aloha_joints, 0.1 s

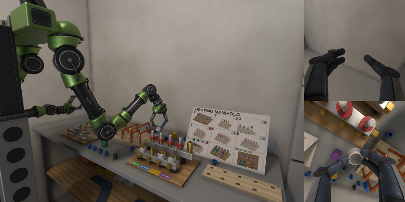R joints 22 17 113 -19 -97 -155, 519 -429 155, -2 4 -100, -58 82 5, 24, tips 0 -20 144, 12 21 146, -12 21 146. L joints 0 -50 142 1 -15 -1, 394 221 285, 88 0 47, 47 0 -88, 44, tips 0 31 145, 12 -30 147, -12 -30 147. Torso joints 645. Base. Camera -307 -941 481, 81 56 -17, 57 -82 0
[0.005, -0.865, 2.481, 0.024, -0.257, -0.025, 0.35, 0.000, 0.031, 0.145, 0.012, -0.030, 0.147, -0.012, -0.030, 0.147, 0.378, 0.297, 1.976, -0.334, -1.693, -2.703, 0.19, 0.000, -0.020, 0.144, 0.012, 0.021, 0.146, -0.012, 0.021, 0.146, 0.645, 0.000, 0.000, 0.000]

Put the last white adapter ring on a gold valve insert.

[0.005, -0.865, 2.481, 0.023, -0.258, -0.023, 0.35, 0.000, 0.032, 0.145, 0.012, -0.030, 0.147, -0.012, -0.030, 0.147, 0.492, 0.270, 2.154, -0.290, -1.826, -2.816, 0.07, 0.000, -0.001, 0.137, 0.012, 0.004, 0.140, -0.012, 0.004, 0.140, 0.645, 0.000, 0.000, 0.000]
